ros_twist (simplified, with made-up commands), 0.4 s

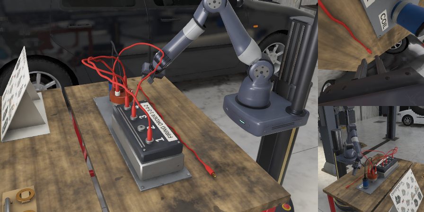R 461 -366 110, 10 -68 -72, 94 -18 30, 26. Base. Camera 1002 1025 779, -36 -80 -49, -92 39 3

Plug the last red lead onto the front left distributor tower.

twist: {linear: {x: -0.008, y: -0.097, z: -0.057}, angular: {x: -0.07, y: 0.60, z: 0.30}}
gripper: {position: 0.026}
cmd_vel: {linear: {x: 0.000, y: 0.000}, angular: {z: 0.000}}
